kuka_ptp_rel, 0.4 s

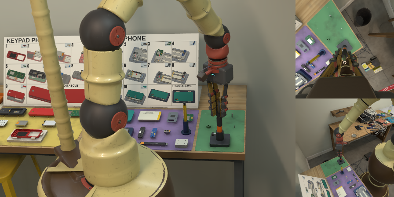R joints -17 9 33 102 0 35 1, 513 147 131, 1 0 -100, 28 -96 0, 20. Torso joints 255. Camera -351 -1052 1021, 39 78 -49, 87 -49 -10

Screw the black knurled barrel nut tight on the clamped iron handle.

PTP_REL {A1 0.03, A2 0.00, A3 0.06, A4 -0.06, A5 0.18, A6 0.04, A7 46.68}
GRIP(0.2)
